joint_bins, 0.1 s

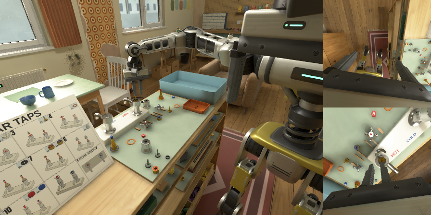R joints 59 106 -66 88 -82 84 -86, 271 -612 165, 0 0 -100, 94 -34 0, 18. L joints 132 10 -101 78 -50 96 -114, 405 -1 390, 0 0 -100, 0 -100 0, 110. Torso joints 467. Base. Camera 649 60 513, -53 -68 -50, -78 63 -4

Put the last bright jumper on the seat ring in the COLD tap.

130 143 117 144 131 118 128 43 128 128 128 127 128 128 127 255 127 128 128 128
